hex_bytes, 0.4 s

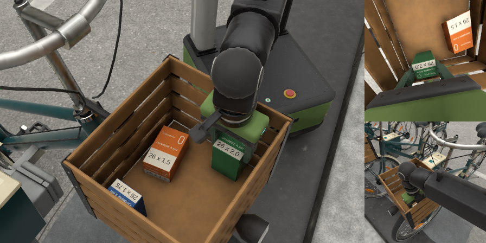R 106 660 423, 10 98 15, -82 -1 58, 62. Camera 1469, 1 81 59, 100 -1 0

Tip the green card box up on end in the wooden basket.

7FB8007FF8077FD7FD4E9
